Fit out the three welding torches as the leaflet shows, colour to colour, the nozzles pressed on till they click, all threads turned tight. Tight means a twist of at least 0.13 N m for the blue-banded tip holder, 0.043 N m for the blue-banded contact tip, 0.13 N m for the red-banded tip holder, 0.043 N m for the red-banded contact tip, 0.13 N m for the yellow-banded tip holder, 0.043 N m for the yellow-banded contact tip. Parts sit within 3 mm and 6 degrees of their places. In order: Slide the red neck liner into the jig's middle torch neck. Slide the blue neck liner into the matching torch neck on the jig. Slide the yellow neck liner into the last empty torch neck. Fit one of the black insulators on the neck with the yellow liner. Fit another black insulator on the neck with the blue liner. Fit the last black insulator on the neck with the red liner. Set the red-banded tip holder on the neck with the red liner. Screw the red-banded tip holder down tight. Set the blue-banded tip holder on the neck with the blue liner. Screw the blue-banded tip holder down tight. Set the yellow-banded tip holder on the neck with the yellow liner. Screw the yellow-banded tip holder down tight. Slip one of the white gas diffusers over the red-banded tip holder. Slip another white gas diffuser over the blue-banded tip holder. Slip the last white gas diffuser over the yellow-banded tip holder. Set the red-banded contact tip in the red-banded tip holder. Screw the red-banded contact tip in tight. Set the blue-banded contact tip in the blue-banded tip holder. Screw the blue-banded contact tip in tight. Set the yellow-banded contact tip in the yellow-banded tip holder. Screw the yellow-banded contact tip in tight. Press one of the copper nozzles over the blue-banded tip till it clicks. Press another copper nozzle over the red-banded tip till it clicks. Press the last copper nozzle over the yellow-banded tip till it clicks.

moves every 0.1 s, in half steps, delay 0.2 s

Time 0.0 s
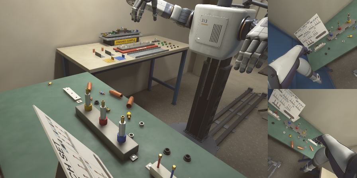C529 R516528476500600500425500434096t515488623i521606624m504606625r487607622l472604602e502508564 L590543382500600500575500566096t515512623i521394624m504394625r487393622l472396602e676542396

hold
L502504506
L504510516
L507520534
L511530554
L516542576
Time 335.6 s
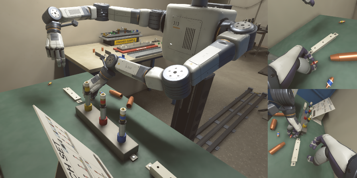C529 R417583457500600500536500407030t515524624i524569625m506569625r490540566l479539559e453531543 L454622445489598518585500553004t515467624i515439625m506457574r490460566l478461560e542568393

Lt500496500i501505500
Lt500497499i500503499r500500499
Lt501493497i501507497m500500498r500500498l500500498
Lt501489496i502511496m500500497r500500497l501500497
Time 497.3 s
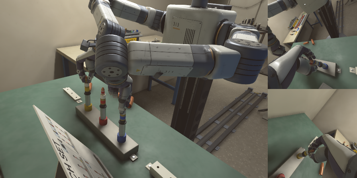C529 R459580411499600500415499553003t513537623i524554625m506555625r490543556l478542551e463514476 L497581368499600501487501401023t515472624i524434625m506434625r490460566l479461560e569534358

hold
Rt504510497i499495498m500495498e504488500
R500498500500496500500t502504499i500498499m500498499
R500498500500482500500t500499500i500501500m500501500e504472508
R500498500498464500500t500497500i500503500m500503500
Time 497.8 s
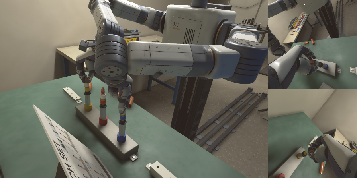C529 R459580411500600500415500553003t513537623i524554625m506555625r490543556l478542551e464513476 L497581368499600501487501401023t515472624i524434625m506434625r490460566l479461560e569534358

R500500500498438500500t500496500i500504500m500504500
R500500502500414500500
R500500502500400500500t500499500i500502500m500502500
R500500502500396500500t500501500i499502500m500502500
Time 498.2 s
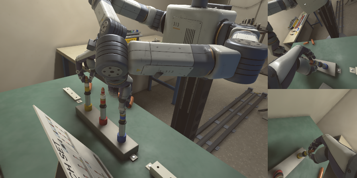C529 R459580411500600500405500531008t513534624i524557625m506558625r490543556l478542551e462509480 L497580368499600501487501401023t515472624i524434625m506434625r490460566l479461560e569534358

R500500502500398500500t501500500i500502500m500502500r500498503l500499501
R498500502500398500500t501499501i500502500m500502500r500498506l500498503e472512595
R498502502500398498500r500499505l500498505
R498502502500398498500r500500503l501499503e484518582
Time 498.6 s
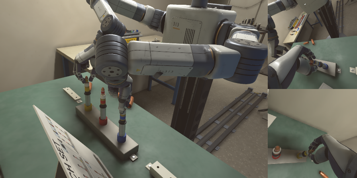C529 R459580411499600500408500462012t513533624i524560625m506561625r490542556l478542551e456509497 L497580368499600501487501401023t515472624i524434625m506434625r490460566l479461560e569534358

R498500502498406498500t501500500r500500502l501499505
R498500502498416498500r500500502l501499504
R498500500498422498500r500500502
R498502500500424498500r500500502l500500502
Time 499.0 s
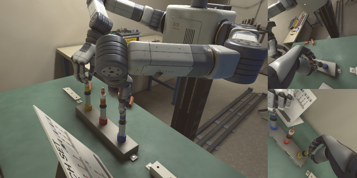C529 R459580412500600501454500411014t514532624i524561625m506562625r490541562l478540556e452512513 L497581368499600501487501401023t515472624i524434625m506434625r490460566l479461560e569534358

R496500498498424500500r500500502e490550504
R498500500498428500500e490566496
R498500500500434500500r500500502
R500500500500454498500
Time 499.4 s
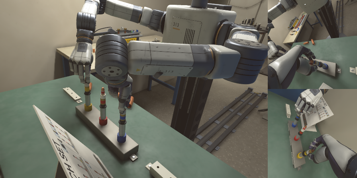C529 R459580412500600500507500400014t515532624i524561625m506562625r490541565l479539559e451519517 L497580368499600501487501401023t515472624i524434625m506434625r490460566l479461560e569534358

R500500498
R500502500500494500500
hold
hold
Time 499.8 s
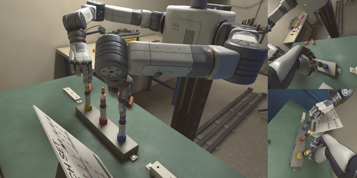C529 R458580412501600500539499408014t515532624i524561625m506562625r490541566l478539560e450528515 L497580368499600501487501401023t515472624i524434625m506434625r490460566l479461560e569534358

R500500500500502500500t500502500i500498500m500498500
Rt500505500i500496500m500495500
R500498500500504500500i500496500
R498500500500506500500t500504500i500495500m500495500
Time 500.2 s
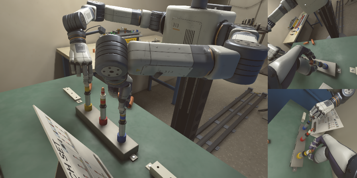C529 R458580412500600500539500408013t515533624i524560625m506561625r490541566l478539560e450528514 L497580368499600501487501401023t515472624i524434625m506434625r490460566l479461560e569534358

R500500500500514500500t500499500i500495500m500495500
R500500500500524500500i500499500m500495500
R500500502500544500500t500504499i499499499m500499499
R500500502500562500500t501510498i499497499m500497498r500500498l500500499
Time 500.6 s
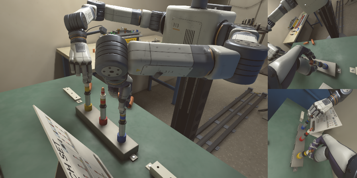C529 R458580412500600500532500405006t515535625i524556626m506555626r490541566l478539560e450527515 L497580368499600501487501401023t515472624i524434625m506434625r490460566l479461560e569534358

R502500502500572500500t501514496i498494498m500496497r500500497l501500497
R502500500500576500500i498493498m500494497e504472494
R502500498500582500500i498493497r500500497e502488480
R502500498500588500500t504510496m499493496r500500497l501500498
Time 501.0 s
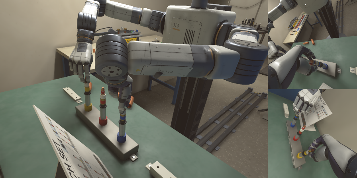C529 R458580412500600500490500401003t513538624i524556626m506556626r490541564l479539558e450521518 L497580368499600501487501401023t515472624i524434625m506434625r490460566l479461560e569534358

R500500498500592500500t505511496l500500498
R500500498500594500500t506511496i499495498m499492496r500500497l500500498
R500498498500594500500t507511497m500493497l500500498
R500498498500594500500r500500497l500501498e518484418
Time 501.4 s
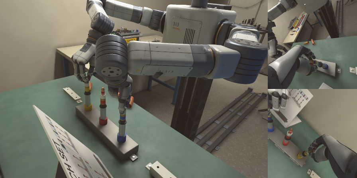C529 R459580412500600500435500424001t511538623i524554625m506555625r491540561l479539555e451519512 L497581368499600501487501401023t515472624i524434625m506434625r490460566l479461560e569534358

R500498498502594500500
R500498498502594500500t509511497r499501498l500501498e530480411
R500500498502594500500
R500500498502594500500t511511497r500501498e534494419
